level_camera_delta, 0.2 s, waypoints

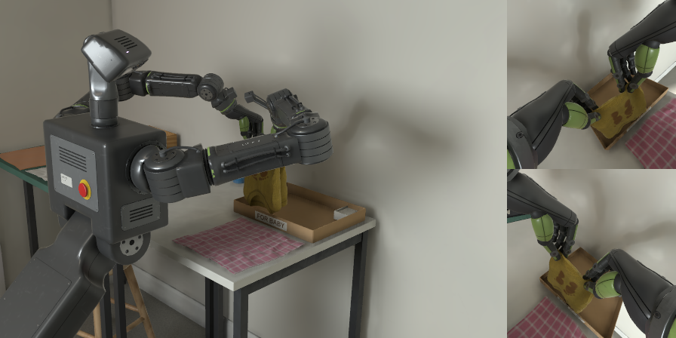R 74 536 1779, -21 96 17, 47 -5 88, 0, tips 15 38 125, 24 51 126, 4 53 127, -13 48 122, -28 49 109. L 12 536 1850, 17 97 -19, -88 6 -46, 1, tips 18 -36 125, 21 -53 126, 3 -52 126, -13 -47 122, -28 -49 109. Base. Camera 753, 1 31 95, 100 -2 0

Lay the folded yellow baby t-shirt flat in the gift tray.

R503511499500500500500t503524490i495487494m500491495r500500500l500500500 L501512502500500500499t500473490i498514495m501508496r500500500l500499500 B500500500
